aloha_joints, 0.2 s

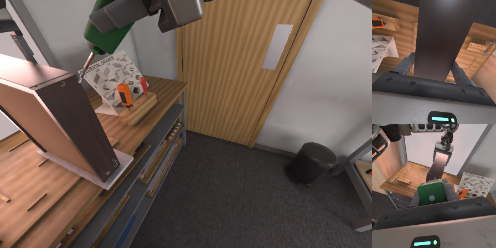R joints 111 39 -74 118 98 -37 -4, 372 67 531, 28 91 -32, 90 -14 40, 42. L joints 130 41 -124 57 -65 101 71, 520 387 413, 1 4 -100, -88 47 0, 87. Torso joints 480. Base. Camera 124 -8 541, 75 -8 -66, -10 -99 0
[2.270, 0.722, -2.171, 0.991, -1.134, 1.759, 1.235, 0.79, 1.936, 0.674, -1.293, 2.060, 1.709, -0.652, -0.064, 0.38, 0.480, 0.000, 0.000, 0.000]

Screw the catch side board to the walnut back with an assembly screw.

[2.272, 0.726, -2.172, 0.998, -1.135, 1.758, 1.246, 0.60, 1.864, 0.729, -1.341, 2.213, 1.354, -0.480, 0.191, 0.29, 0.481, 0.000, 0.000, 0.000]
